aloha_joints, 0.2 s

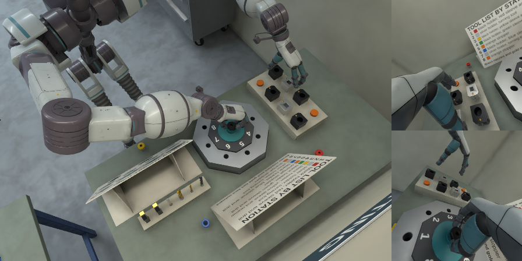R joints 131 14 -122 99 72 -29 46, 693 181 127, 0 0 -100, 58 81 0, 32, tips 21 30 153, 34 82 154, 8 83 154. L joints 69 75 -40 106 64 -63 29, 718 487 192, 1 -1 -100, -100 0 -1, 119, tips 21 14 152, 30 -130 154, 6 -130 154. Torso joints 453. Base. Camera 1031 -276 1164, -37 28 -89, 71 70 -7
[1.200, 1.305, -0.697, 1.850, 1.110, -1.101, 0.501, 1.00, 0.021, 0.014, 0.152, 0.030, -0.130, 0.154, 0.006, -0.130, 0.154, 2.288, 0.242, -2.134, 1.733, 1.255, -0.502, 0.801, 0.27, 0.021, 0.030, 0.153, 0.034, 0.082, 0.154, 0.008, 0.083, 0.154, 0.453, 0.000, 0.000, 0.000]

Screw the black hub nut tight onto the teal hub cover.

[1.200, 1.305, -0.697, 1.849, 1.110, -1.101, 0.501, 1.00, 0.021, 0.014, 0.152, 0.030, -0.130, 0.154, 0.006, -0.130, 0.154, 2.288, 0.242, -2.134, 1.730, 1.264, -0.503, 0.798, 0.14, 0.022, 0.046, 0.150, 0.033, 0.076, 0.152, 0.009, 0.076, 0.152, 0.453, 0.000, 0.000, 0.000]
